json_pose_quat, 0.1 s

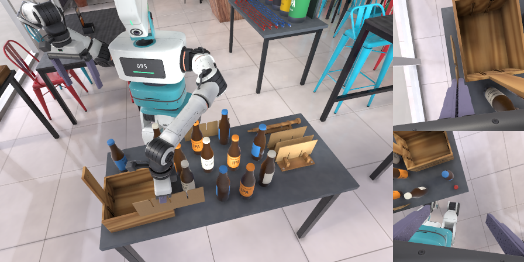R 334 -166 453, 0 0 -100, 0 -100 0, 128. L 632 221 210, 6 -13 -99, -91 -42 0, 2. Base. Camera 950 468 936, -66 -20 -73, -22 97 -7
{"right": {"position": [0.334, -0.166, 0.453], "rotation": [0.000, -1.000, 0.000, 0.000], "gripper": 0.128}, "left": {"position": [0.632, 0.221, 0.210], "rotation": [0.040, 0.841, -0.536, 0.063], "gripper": 0.002}, "base": [0.000, 0.000, 0.000]}

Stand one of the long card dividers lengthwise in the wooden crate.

{"left": {"position": [0.632, 0.175, 0.232], "rotation": [0.038, 0.843, -0.534, 0.060], "gripper": 0.000}}
